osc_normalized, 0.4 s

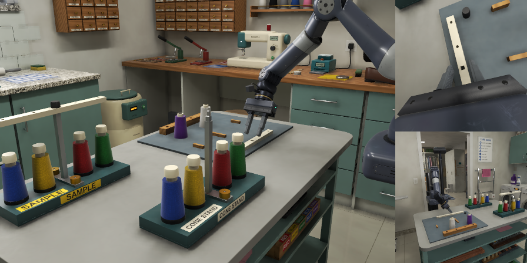R 570 45 856, -1 56 -83, 100 2 0, 39. Base. Camera -32 1207 1274, 56 -77 -31, -81 -59 -1

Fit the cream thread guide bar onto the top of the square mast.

[-0.001, 0.009, -0.044, 0.000, 0.000, 0.000, 0.28, 0.000, 0.000, 0.000]
